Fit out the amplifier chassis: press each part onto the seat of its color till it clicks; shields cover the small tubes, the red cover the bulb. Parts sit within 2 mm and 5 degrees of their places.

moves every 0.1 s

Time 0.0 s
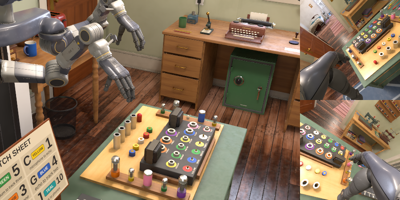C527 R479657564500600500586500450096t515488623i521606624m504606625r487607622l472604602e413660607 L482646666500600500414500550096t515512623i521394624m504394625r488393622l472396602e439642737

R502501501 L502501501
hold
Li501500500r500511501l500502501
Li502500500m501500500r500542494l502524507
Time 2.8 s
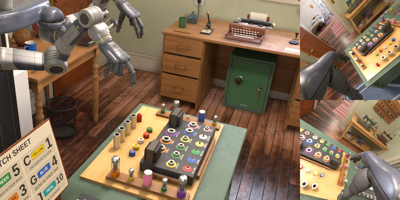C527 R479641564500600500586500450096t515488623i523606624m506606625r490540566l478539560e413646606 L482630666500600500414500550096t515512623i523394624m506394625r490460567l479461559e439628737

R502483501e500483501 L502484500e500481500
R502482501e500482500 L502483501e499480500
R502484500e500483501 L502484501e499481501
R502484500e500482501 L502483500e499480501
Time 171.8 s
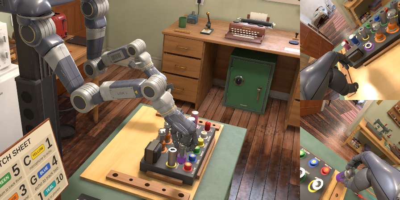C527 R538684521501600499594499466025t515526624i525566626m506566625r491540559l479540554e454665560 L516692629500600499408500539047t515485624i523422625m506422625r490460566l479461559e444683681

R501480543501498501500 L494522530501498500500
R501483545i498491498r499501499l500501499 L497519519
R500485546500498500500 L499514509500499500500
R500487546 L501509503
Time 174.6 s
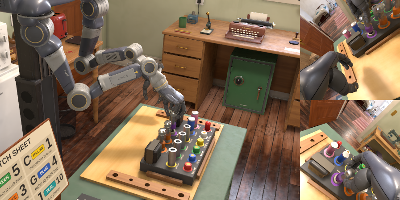C527 R535694593501600501597499475025t515526624i524566626m506566625r490543556l478541551e443675581 L514701641500600500407500537047t515485624i523422625m506422625r490460566l479461559e433682686

R502513499
R502511499
R502507500
R502505500
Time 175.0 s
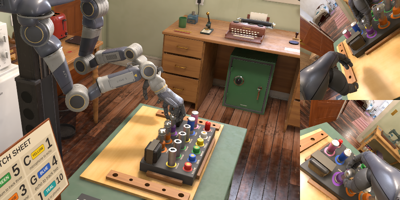C527 R534697593502600502597499475025t515526624i524566626m506566625r490543556l478541551e442676581 L514701641500600500407500537047t515485624i523422625m506422625r490460566l479461559e433682686

L501503499
hold
hold
R502507499t503519495i498488496m500492497
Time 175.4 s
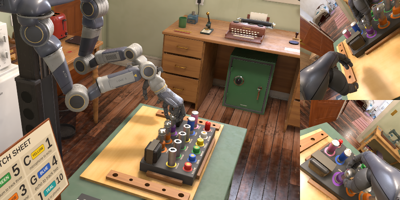C527 R534697593502600502597499475025t515526624i524566626m506566625r490543556l478541551e441676581 L513701641500600500407500537047t515485624i523422625m506422625r490460566l479461559e433682686

R501510499t504531489i497482494m500486495r500500501l500500501
R500513499t506540482i497477491m500482492
R499517499l501500500 L502502499
R499519499t506540482m499482492r499500499l500500499
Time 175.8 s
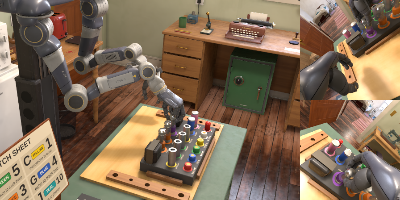C527 R534698593503600502597497475023t515527624i525565625m507566625r490543557l478541552e441676581 L513701641500600500407500537047t515485624i523422625m506422625r490460566l479461559e433682686

R499520499t505540481i496479492
R499521499
hold
hold
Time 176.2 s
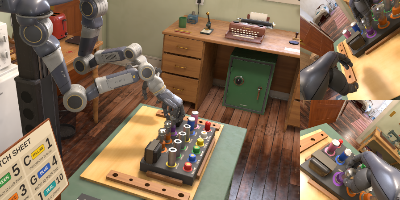C527 R534698593504600502597496475022t515528624i525565625m506566625r489543556l478541551e440677581 L513701641500600500407500537047t515485624i523422625m506422625r490460566l479461559e434682686

R501513499t504534487i496482494m500484494r500501500
R502506499t503529490i497485495m500486495
R503501499t503526492i497486496m500488496
R503498499t503524492i498488496m500489496
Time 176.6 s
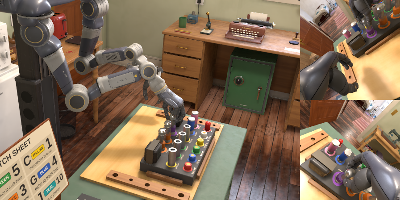C527 R534698593502600502597499475023t515527624i524565625m506565625r490543556l478541551e441676581 L514701641500600500407500537047t515485624i523422625m506422625r490460566l479461559e434682686

Rt502523493i498489497m500491497
R502498500t502522493i498490497
Rt502521494m500492497
Rt502520494
Rt501515496i499492498m500494497 L501501499
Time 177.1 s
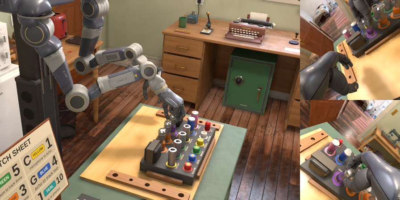C527 R534697593501600502597499475024t515526624i524566626m506566625r490543556l478541551e441676581 L514701641500600500407500537047t515485624i523422625m506422625r490460566l479461559e433682686

R503499499t500505499i500497499m500498499 L502496500
R503500499t500499500i500501500m500501500 L504488502
R503501500t500498500i500502500m500502500 L507475507
R502501500t500498499i500504500m500503500 L510466510
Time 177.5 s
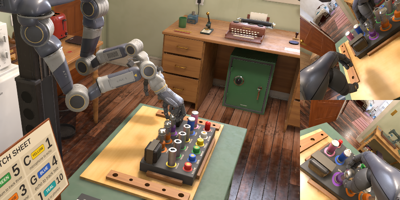C527 R535697593502600502597499475028t515524625i524567626m506567625r490543556l478541551e442676581 L514696642500600500407500537047t515485624i523422625m506422625r490460566l479461559e437682684

R502496499t500497499i500505500m500504500 L511468511
R502488498t500497500m500504500r500498502l501499502 L511476511
R499477496t500492500i499508500m500508500r500497504l500499503 L508490508
R493470492500501501500m500507500r500498507l501497504 L505502504
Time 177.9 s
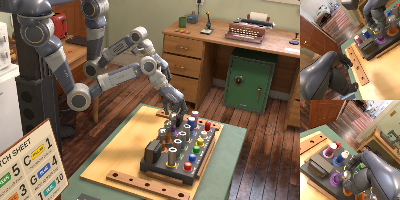C527 R534690593502600502597499475038t515520624i524573626m506573625r490541558l478541553e444675581 L519683647500600500407500537047t515485624i523422625m506422625r490460566l479461559e446683679

R482472481t500496500l501499505 L503505502
R473478471500502501500r500500503
R467486465500503501500r500500502l500501503
R465492463499502501500r500500502l500500502
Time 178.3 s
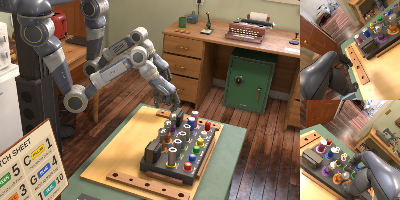C527 R524679584502600502596499473047t515516624i524578626m506578625r490541563l479539557e440677579 L519684648500600500407500537047t515485624i523422625m506422625r490460566l479461559e445683679

R465495462499502501500r500500502
R465498462500502501500r500500502
R464500463500502501500l501500501
R464502463499502501500
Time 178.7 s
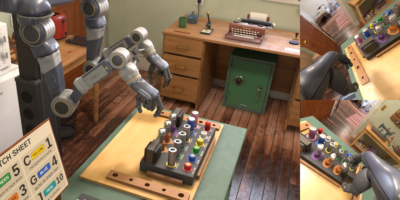C527 R505677565501600501595499469047t515516624i524578626m506578625r490540566l478539559e429681577 L519684648500600500407500537047t515485624i523422625m506422625r490460566l479461559e446683679

R465504462499502501500
R465505462500502501500
R465507462500502501500
R466509463499502501500
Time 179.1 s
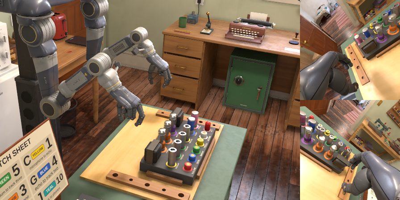C527 R488678549501600501594499466047t515516624i524578626m506578625r490541566l479539560e419683577 L519684648500600500407500537047t515485624i523422625m506422625r490460566l479461559e446683679

R469511468499502501500
R474512473500502501500
R484512481
R493511490500501500500
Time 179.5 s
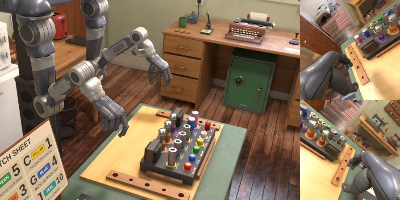C527 R476682538500600500593500464047t515516624i524578626m506578625r490541566l479539560e413683580 L519684648500600500407500537047t515485624i523422625m506422625r490460566l479461559e446683679

R498507495
R501503498
hold
hold
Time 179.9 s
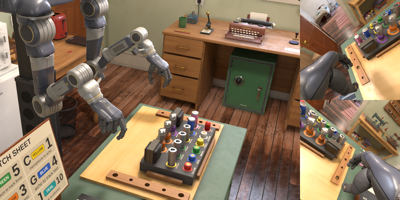C527 R475684537500600500593500464047t515516624i524578626m506578625r490541566l479539560e412683580 L519684648500600500407500537047t515485624i523422625m506422625r490460566l479461559e446683679

hold
hold
hold
hold
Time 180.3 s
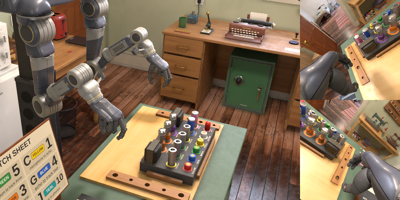C527 R475684537500600500593500464047t515516624i524578626m506578625r490541566l479539560e412683580 L519684648500600500407500537047t515485624i523422625m506422625r490460566l479461559e446683679

hold
hold
hold
hold
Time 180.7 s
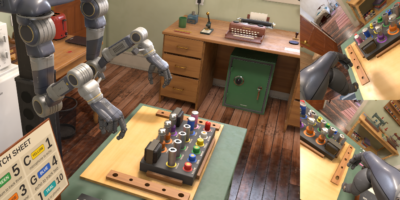C527 R475684537500600500593500464047t515516624i524578626m506578625r490541566l479539560e412683580 L519684648500600500407500537047t515485624i523422625m506422625r490460566l479461559e446683679

done
